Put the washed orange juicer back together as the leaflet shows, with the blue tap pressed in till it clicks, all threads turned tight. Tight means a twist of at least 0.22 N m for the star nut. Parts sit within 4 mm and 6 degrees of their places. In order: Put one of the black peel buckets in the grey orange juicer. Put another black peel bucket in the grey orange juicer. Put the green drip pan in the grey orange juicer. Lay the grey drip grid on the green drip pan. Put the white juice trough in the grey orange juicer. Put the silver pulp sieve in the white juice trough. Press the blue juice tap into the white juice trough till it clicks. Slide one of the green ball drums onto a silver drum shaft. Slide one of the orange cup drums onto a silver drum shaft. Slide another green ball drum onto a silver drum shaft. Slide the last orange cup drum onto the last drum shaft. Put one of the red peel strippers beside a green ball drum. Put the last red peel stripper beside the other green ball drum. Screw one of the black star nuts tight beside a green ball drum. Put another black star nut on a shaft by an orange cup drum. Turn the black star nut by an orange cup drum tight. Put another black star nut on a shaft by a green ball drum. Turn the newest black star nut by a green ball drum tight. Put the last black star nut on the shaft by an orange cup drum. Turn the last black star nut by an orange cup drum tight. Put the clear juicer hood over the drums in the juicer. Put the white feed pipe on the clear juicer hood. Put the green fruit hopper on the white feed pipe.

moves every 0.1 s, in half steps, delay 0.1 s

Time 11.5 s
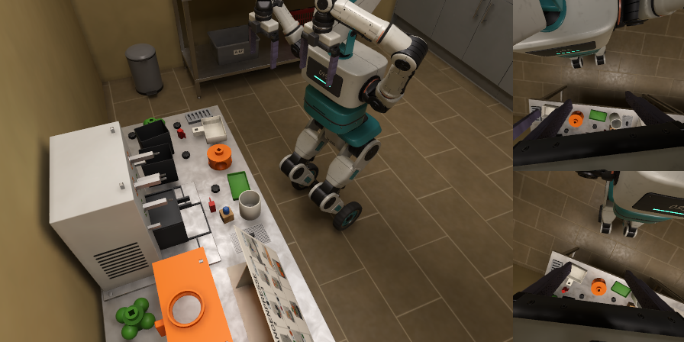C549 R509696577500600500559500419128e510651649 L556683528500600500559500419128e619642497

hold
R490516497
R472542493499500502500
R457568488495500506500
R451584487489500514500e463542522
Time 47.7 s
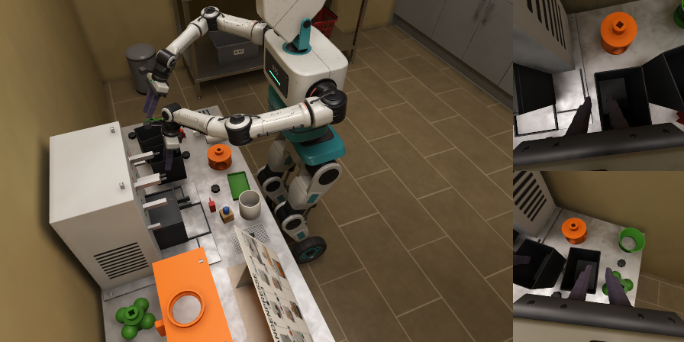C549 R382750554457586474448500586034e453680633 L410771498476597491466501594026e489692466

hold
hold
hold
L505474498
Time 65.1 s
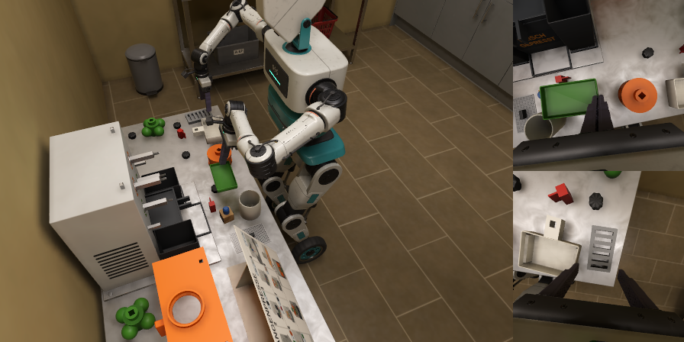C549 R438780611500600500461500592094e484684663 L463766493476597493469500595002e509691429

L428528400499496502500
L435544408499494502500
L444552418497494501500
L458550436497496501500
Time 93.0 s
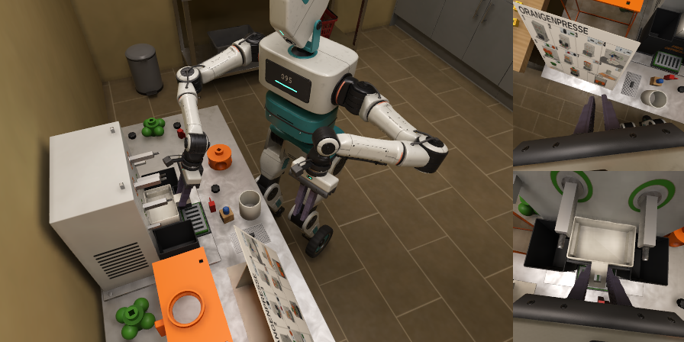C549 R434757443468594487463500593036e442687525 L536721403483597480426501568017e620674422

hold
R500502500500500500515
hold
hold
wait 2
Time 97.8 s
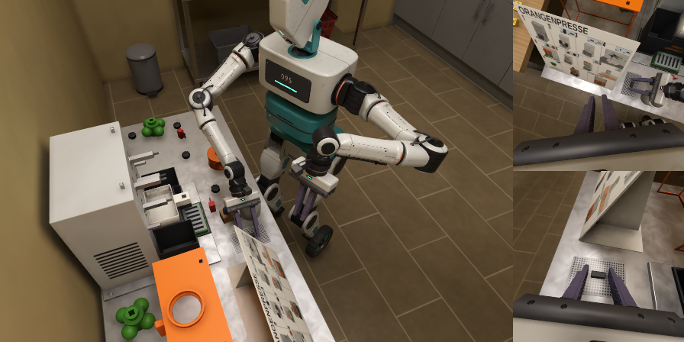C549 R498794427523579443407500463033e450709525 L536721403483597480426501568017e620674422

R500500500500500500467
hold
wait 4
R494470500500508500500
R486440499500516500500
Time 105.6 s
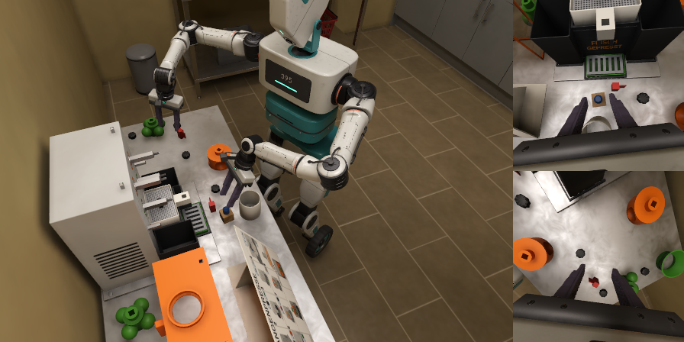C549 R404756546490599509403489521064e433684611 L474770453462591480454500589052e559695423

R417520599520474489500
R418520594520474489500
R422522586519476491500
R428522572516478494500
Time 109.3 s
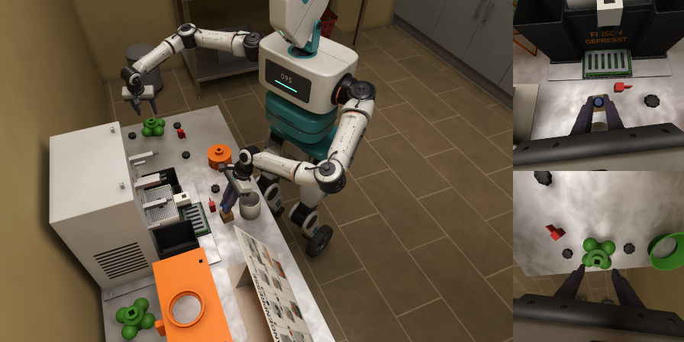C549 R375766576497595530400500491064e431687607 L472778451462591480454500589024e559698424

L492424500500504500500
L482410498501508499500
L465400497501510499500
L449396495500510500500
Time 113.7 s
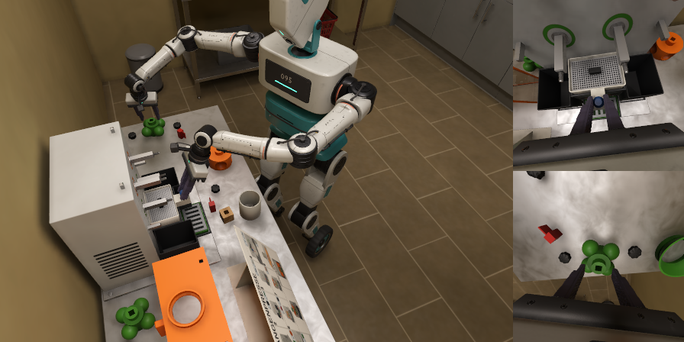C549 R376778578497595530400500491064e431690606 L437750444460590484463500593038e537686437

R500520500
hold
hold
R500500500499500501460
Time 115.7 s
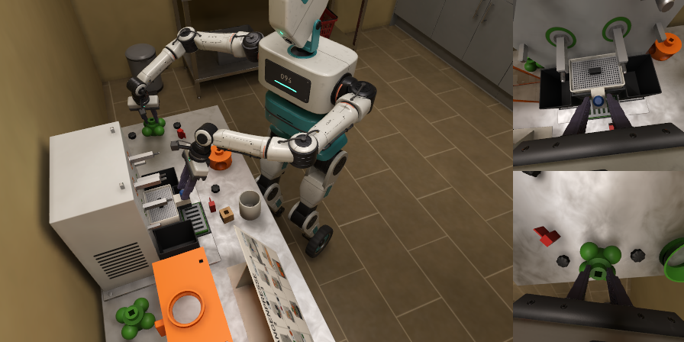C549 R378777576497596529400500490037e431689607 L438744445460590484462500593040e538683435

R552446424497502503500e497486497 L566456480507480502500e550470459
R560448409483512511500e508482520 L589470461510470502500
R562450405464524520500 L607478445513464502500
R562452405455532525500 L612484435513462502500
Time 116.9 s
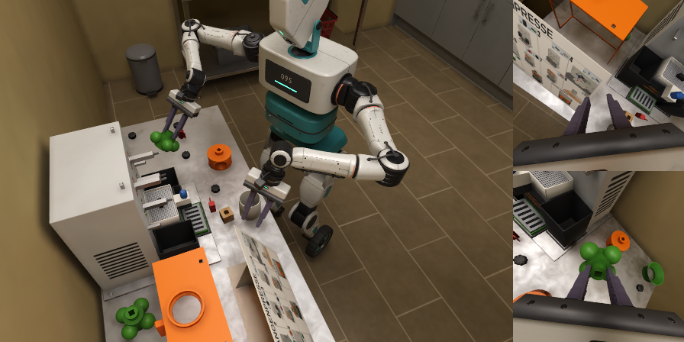C549 R416746516447578468424472559037e432687609 L505739405469593478409478535040e600682416

R555456406455530525500 L590524441510468502500
R546460417459526524500 L567522457507476502500
R541472432467522517500e484524368 L544516471506484500500
R535474441470520514500e491472358 L533514477504486499500
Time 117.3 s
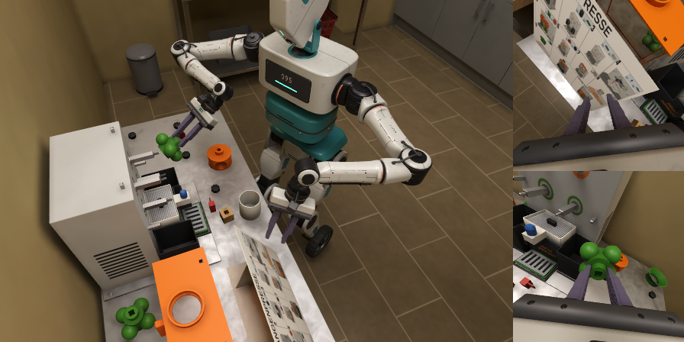C549 R427739498428557461443482580037e425695580 L520744395472594479404475516040e613683419

R528474444472518517500e500452361 L525510485501490499500
R525478450477516516500e513462376 L516506491500494500500
R527484450478514512500e529444372 L510504496
R526484451477514513500e552400356 L509504495500498500500e504494502
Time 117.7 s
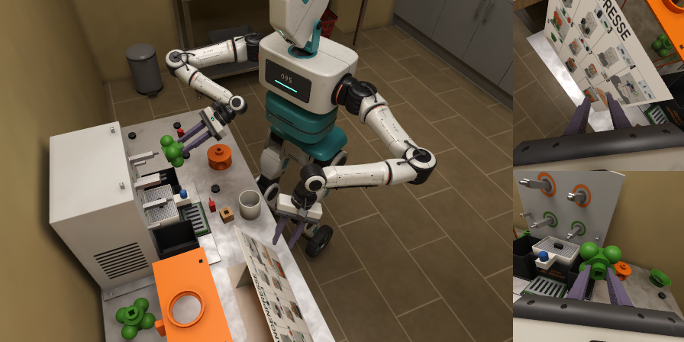C549 R433735487417542462455492589037e428685550 L524745392474594478404475510040e616683420

R528482439478514515500e572404357 Le503502500
R534482422483512511500e585444377 L504500499
R537488419488506505500e576466408
R531496430e563472436
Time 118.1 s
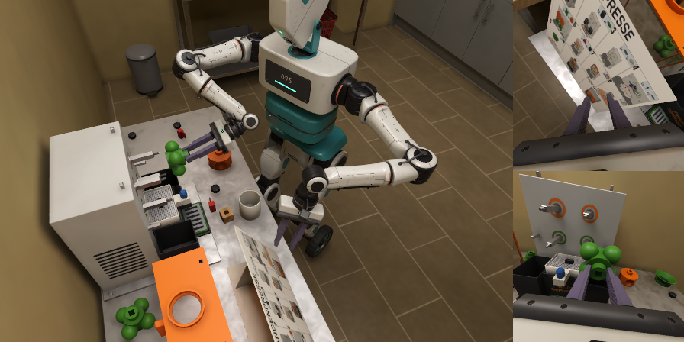C549 R439732473411531465463499593037e440672528 L525746392474594478404475510040e616683420

R519500450e547476459
R510502469e534484474
R505500485499500501500e518492487
Re506502495
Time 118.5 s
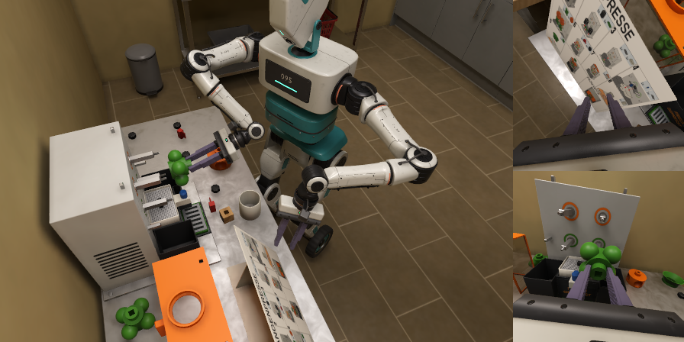C549 R442732463411530465464500593037e451666518 L525746392474594478404475510040e616683420

hold
hold
R500498500500500503500
hold
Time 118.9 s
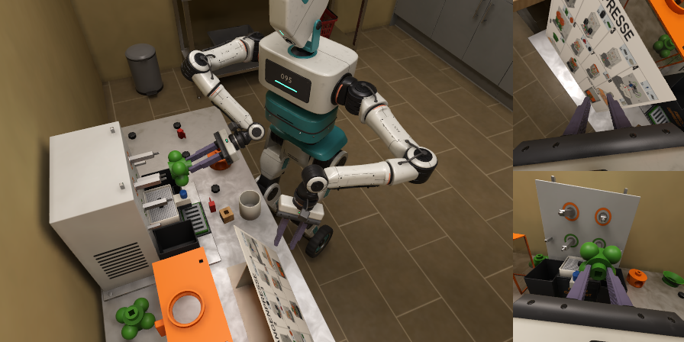C549 R442732463411530465464500593037e451666518 L525746392474594478404475510040e616683420

hold
R486502491 L500500500
R472504482
R468504480
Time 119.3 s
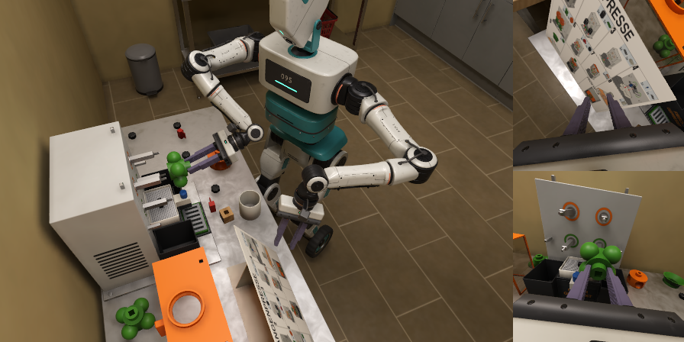C549 R439733461411530466464500593037e451667518 L525746392474594478404475510040e616683420

R471502483
R475498488
R478496491
R486496494
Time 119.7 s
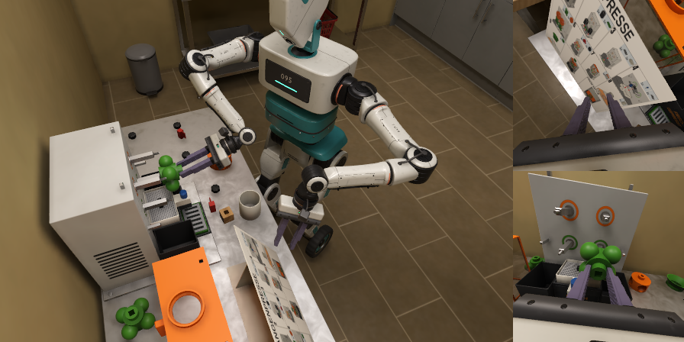C549 R434734458411530465464500593037e449667519 L525746392474594478404475510040e616683420

hold
R500498500
hold
R497498500
R482498492
R464498484e494490508
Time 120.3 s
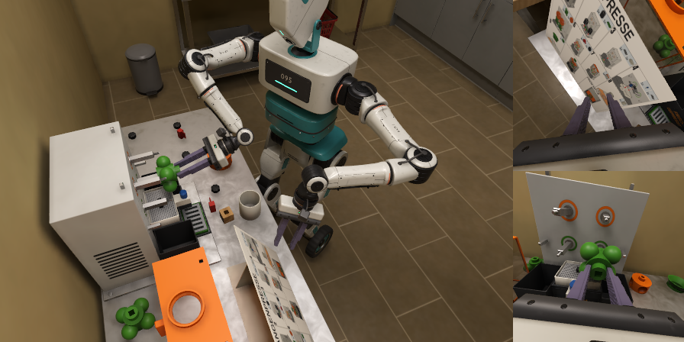C549 R432734458411530465464500593037e448666520 L525746392474594478404475510040e616683420

R453496481
R451496480
R457496483
R465496486
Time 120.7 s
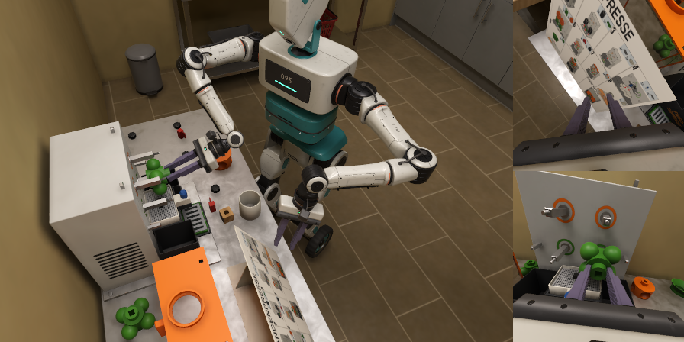C549 R422734453411530466464500593037e446666523 L525746392474594478404475510040e616683420

R474496489
R482496492
R490496495
hold
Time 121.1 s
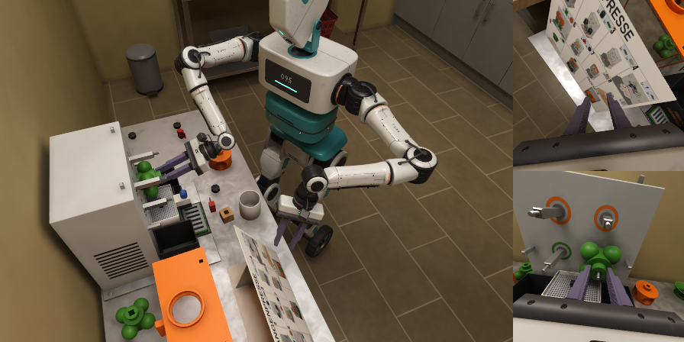C549 R417734452411530465464500593037e445666524 L525746392474594478404475510040e616683420

hold
R500500500499500501500
hold
hold
hold
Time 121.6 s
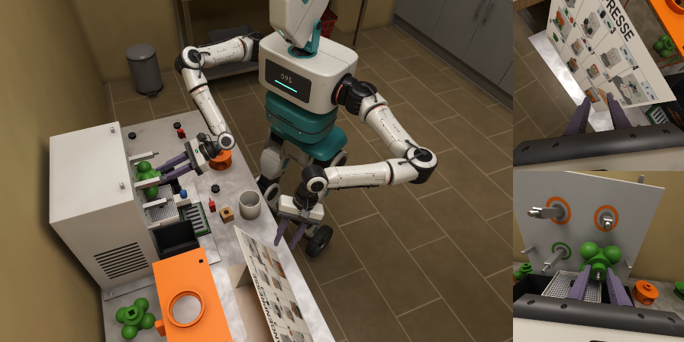C549 R417734452411530465464500593037e445666524 L525746392474594478404475510040e616683420

R500498500
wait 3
R500498500499500501515 L503496500
R500500500500500500500 L520474504
R504498502 L538448509
R528492512 L558434512
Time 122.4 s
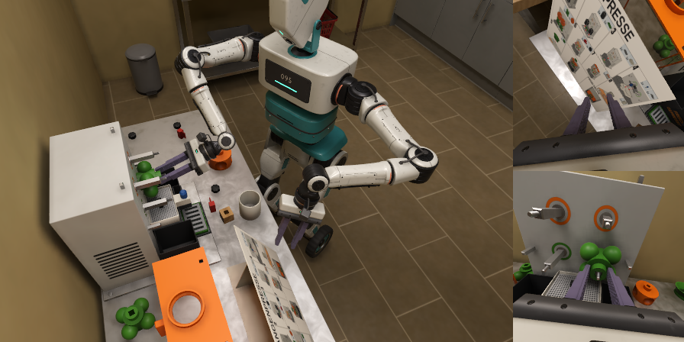C549 R417734452411530465464500593052e445666524 L527742392474594478404475510040e620682422

R552484520 L570434514
R554482521 L567444514
R542486516 L555458512
R521494508 L537474507
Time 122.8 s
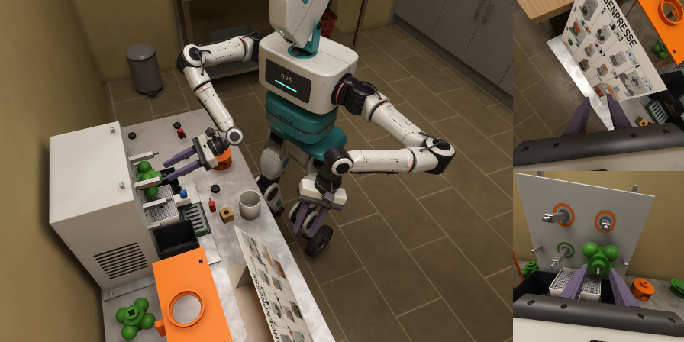C549 R427730455411530465463500593052e447664523 L541728395473594478404475510040e632679428

R506500503 L522484504
L510492502
hold
L500502500
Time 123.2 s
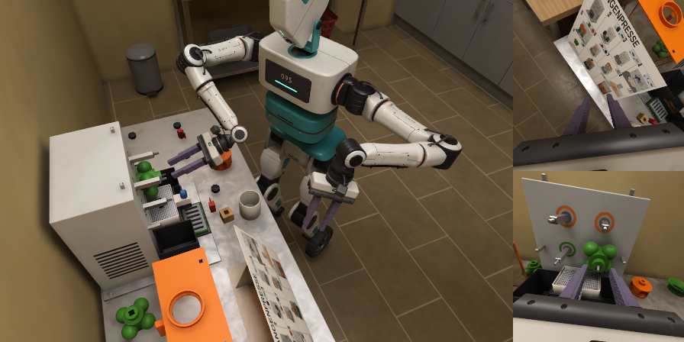C549 R428730456411530465464500593052e447664522 L546725396474594478404475510040e634679430

hold
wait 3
R500502500503500500500
R500506500506498497500
R499508499509498495500
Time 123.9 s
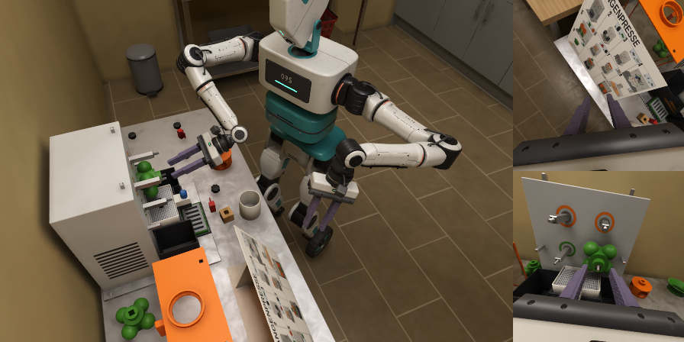C549 R428730456411531466463499593052e447663523 L546726396474594478404475510040e634679430

R499512499513498493500
R499516499514496492500e500486506
R500520497517494489500
R503522494520492487500
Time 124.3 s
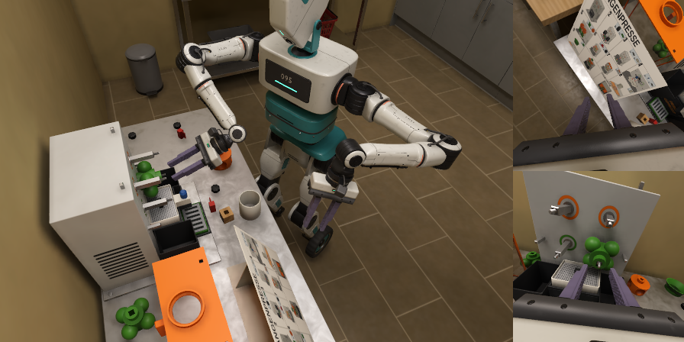C549 R428733456414539467461492592052e447661524 L546726396474594478404475510040e634679430

R506524495523490484500
R510526493523488481500e492486512
R513526491522486480500e494482514
R518524487522482477500e492484515
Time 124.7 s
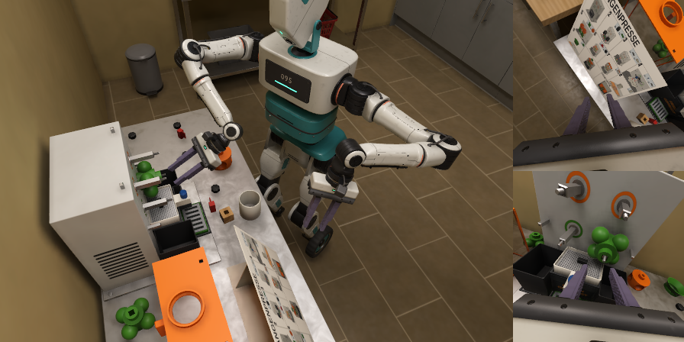C549 R429738455421553468453483587052e445660526 L546725396474594478404475510040e634679430

R525522483522476474500e491484519
R532516479519474474500e491484519
R542512475515470472500e491486519
R552506465511464471500e492482521
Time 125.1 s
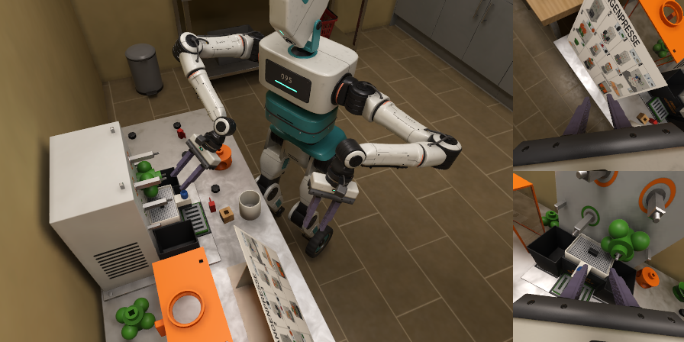C549 R436743450441573466434480572052e443656530 L546726396474594478404475510040e634679430

R554488458504462469500e491480525
R567484463499462463500e488484528
R580492480497470456500e485488531
R592508508499482449500e482498530
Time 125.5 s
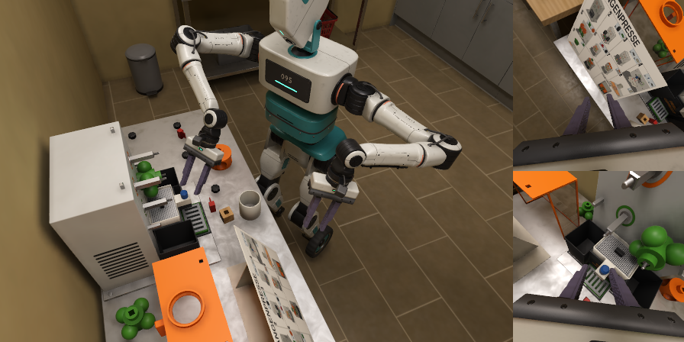C549 R449741442472585456414498551052e441652536 L546726396474594478404475510040e634679430

R597514525501494445500e480504529
R598506529501500442500e480506529
R597494525498504442500e482504530
R591478516495508442500e482508530
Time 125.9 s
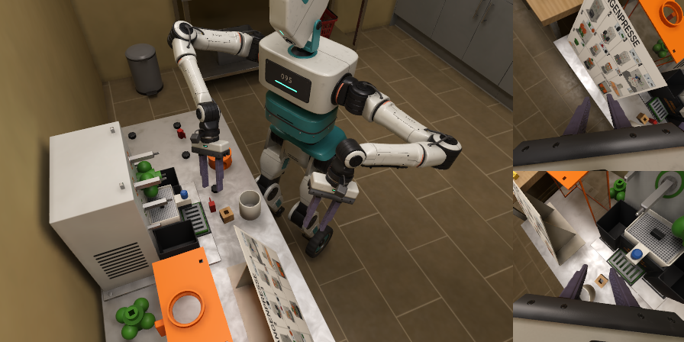C549 R470742447511588455419534547052e437652542 L546726396474594478404475510040e634679430

R582464509492512442500e480510532
R568452500490516442500e480512535
R551442494491522443500e482512533
R536438489491526446500e482512536
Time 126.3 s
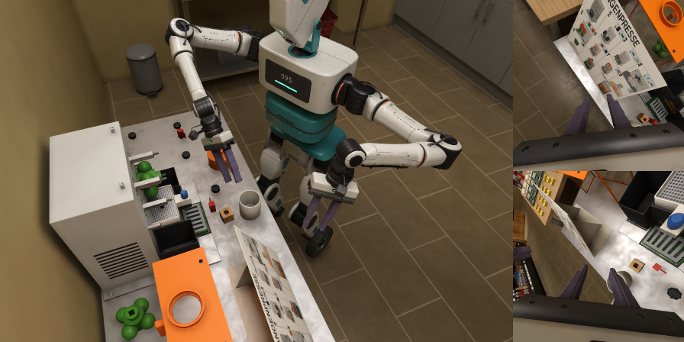C549 R487734448541573446447568551052e433654549 L546726396474594478404475510040e634679430

R522440488492532447500e483514535
R507450490496536446500e483516535
R493454490499538449500e485516533
R477448478493540457500e486516532
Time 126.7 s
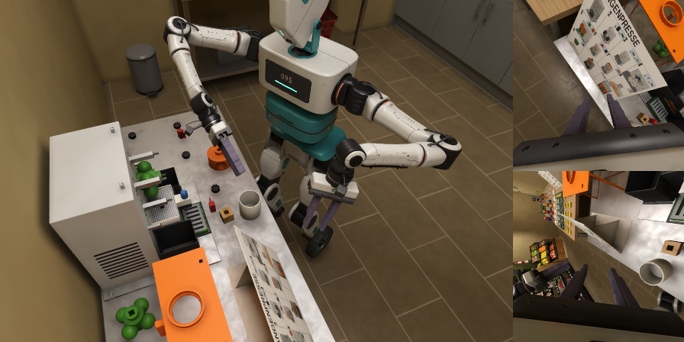C549 R490722446550554433485582555052e431655555 L546726396474594478404475510040e634679430

R457420453478542474500
R430392436465544494500e491516522
R412384440461546511500e492516518
R395400461472550520500e494514514
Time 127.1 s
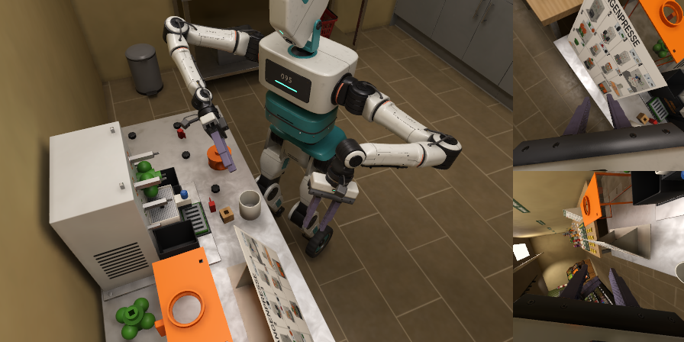C549 R478702435531530410519591536052e428659562 L546726396474594478404475510040e634679430

R390424484486550524500e494514514
R392454507500548524500e492516515 L500500500
R399478526513544526500e494516514
R412498543526538525500e494514514
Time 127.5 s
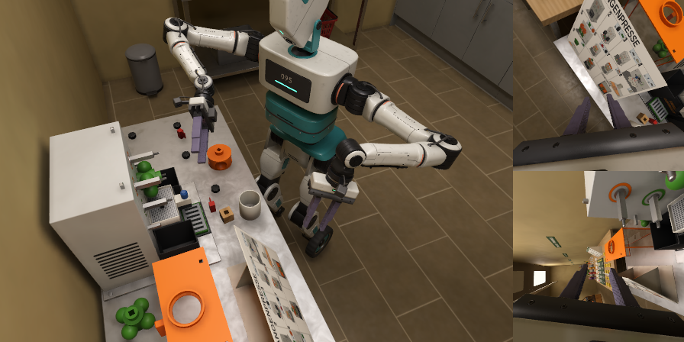C549 R455687433491525404512596524052e427661565 L546725396474594478404475510040e634679430

R428514558535530523500e495512513
R442526570542522521500e495508515
R459536579547514516500e497506514
R475538585551508510500e498502513
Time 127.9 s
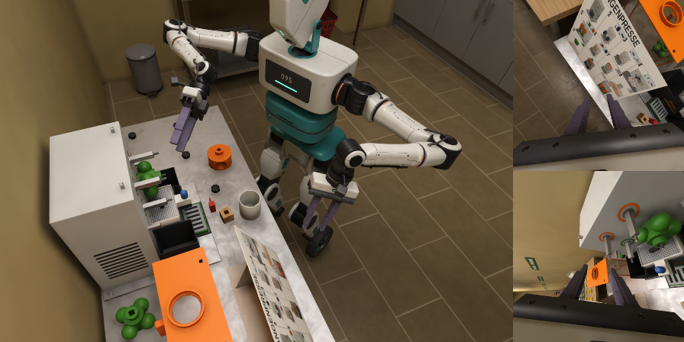C549 R441690445469543415504589544052e426663568 L546725396474594478404475510040e634679430

R488534587549502506500e499498514
R501530586548496502500e500498511
R511526585547492500500e500494511
R518522584544488497500e501494510
